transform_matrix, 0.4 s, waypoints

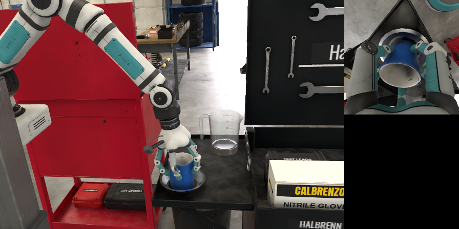R 40 -591 1042, 0 -16 -99, 100 -7 1, 71, tips 0 -43 146, 42 -13 146, 26 36 146, -25 35 146, -41 -13 146. Camera -818 -723 1581, 91 16 -38, 15 -99 -6
matrix: 0.069 0.998 -0.002 0.040 0.985 -0.068 -0.160 -0.591 -0.160 0.009 -0.987 1.042; gripper: 0.071; thumb: 0.000 -0.043 0.146; index: 0.042 -0.013 0.146; middle: 0.026 0.036 0.146; ring: -0.025 0.035 0.146; little: -0.041 -0.013 0.146

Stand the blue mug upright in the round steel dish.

matrix: 0.062 0.998 -0.006 0.040 0.984 -0.062 -0.167 -0.591 -0.167 0.004 -0.986 1.042; gripper: 0.073; thumb: 0.000 -0.044 0.146; index: 0.043 -0.013 0.146; ring: -0.026 0.036 0.146; little: -0.042 -0.013 0.146
